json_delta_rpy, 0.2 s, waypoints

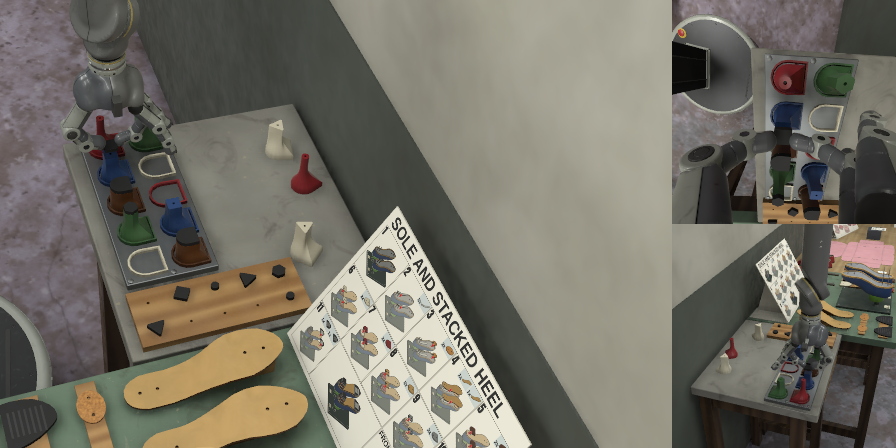R 444 28 93, 0 0 -100, 98 18 0, 15, tips 0 -21 158, 30 106 172, 0 17 160, -30 96 176. Base. Camera 401 -1342 1437, 22 64 -74, 97 -20 12

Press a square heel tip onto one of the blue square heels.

{"arm": {"position": {"x": -0.5, "y": -0.1, "z": -5.3}, "rotation": {"roll": 0.0, "pitch": -0.1, "yaw": 0.0}, "grip": 0.00, "thumb": {"thumb_x": 0.0, "thumb_y": 5.2, "thumb_z": -2.6}, "index": {"index_x": 0.0, "index_y": 1.9, "index_z": -1.1}, "middle": {"middle_x": 0.0, "middle_y": -7.7, "middle_z": -3.7}, "ring": {"ring_x": 0.0, "ring_y": 0.3, "ring_z": -0.1}}}
